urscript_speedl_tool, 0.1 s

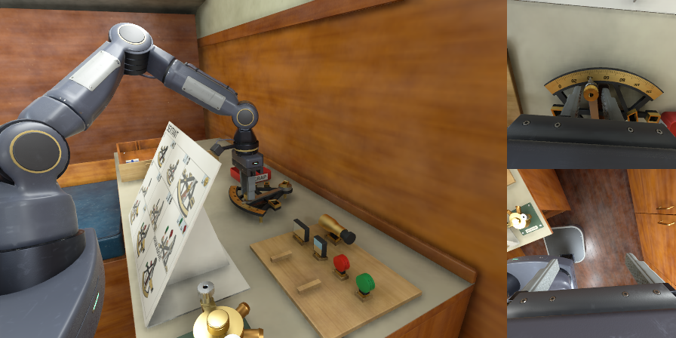R -59 11 -40, 0 100 0, 19 0 -98, 110. L -26 344 740, 0 100 0, -43 0 90, 33. Base. Camera 406, -1 34 94, 100 3 0

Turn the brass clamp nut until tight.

speedl(in_tool([0.000, 0.000, 0.000, 0.00, 0.00, 0.00]), a=5) # right
rq_move(0) # right
speedl(in_tool([0.000, 0.000, 0.000, 0.00, 0.01, -2.12]), a=5) # left
rq_move(179) # left
set_base([0.000, 0.000, 0.00])
